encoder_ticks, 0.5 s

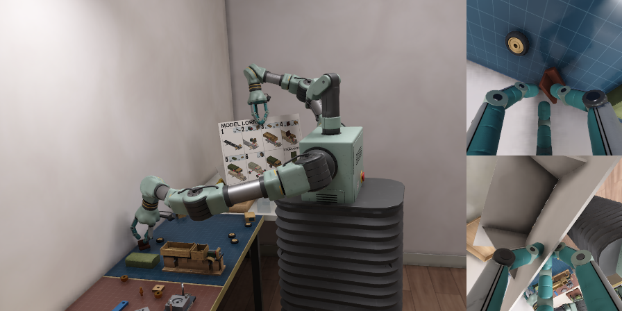R joints 142 49 -130 62 -115 153 -6, 445 -437 393, -17 20 -97, -63 73 26, 0, tips 0 -8 146, 5 5 146, -5 5 146. L joints 75 23 -71 56 -140 84 154, 729 194 46, 38 -9 -92, -77 53 -37, 20, tips 0 18 146, 16 -9 146, -16 -9 146. Torso joints 320. Base. Camera -244 1433 704, 40 -89 -23, -92 -39 -8
3661,2606,565,2751,742,3793,1984,0,0,-8,146,5,5,146,-5,5,146,2901,2307,1242,2684,454,2999,3804,20,0,18,146,16,-9,146,-16,-9,146,320,0,0,2048

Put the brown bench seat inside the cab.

3663,2604,562,2749,742,3796,1980,27,0,15,130,-22,-13,121,21,-12,123,2894,2305,1244,2677,453,2989,3804,20,0,19,146,16,-9,146,-16,-10,146,321,0,0,2048
